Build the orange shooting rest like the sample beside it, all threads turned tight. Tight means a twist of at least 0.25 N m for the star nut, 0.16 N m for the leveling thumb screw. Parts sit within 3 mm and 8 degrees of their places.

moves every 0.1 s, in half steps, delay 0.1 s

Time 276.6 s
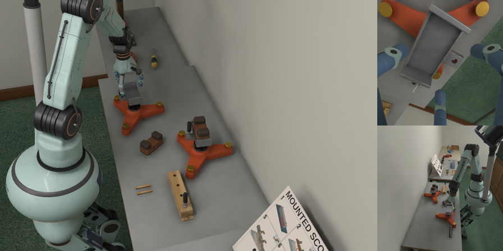C541 R437762610503600499404503472089t500446647i545526646m455526646e418641549

R507450485500512502500t500505500i492495500m508495500
R515466468500518500500t500501500i501500500m499500500
R525482450500524500500i503502500
R534506434500532500500
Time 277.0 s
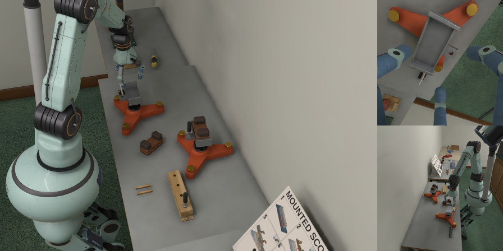C541 R438751606502600499402502480079t500450647i540523647m460523646e416637540

R539524420500538500500
R543542411502544500500
R546558405502550500500
R546568407500550500500
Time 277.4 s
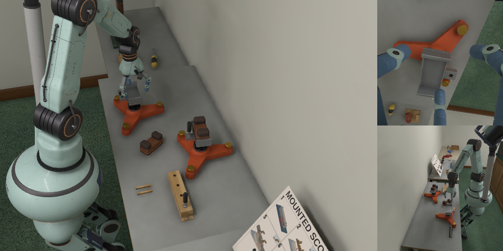C541 R447756590502600500400502508087t500449647i545526646m455525646e417634532

R544574413500550500500
R539578420500548500500
R533576431500544500500
R525570448500536500500
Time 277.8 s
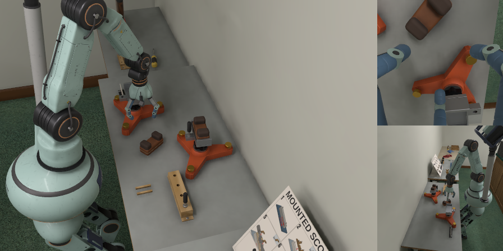C541 R456771571500600500410500544087t500449647i545526646m455525646e425637533

R517562465498526500500
R510548482498514500500
R503534495
R500518498
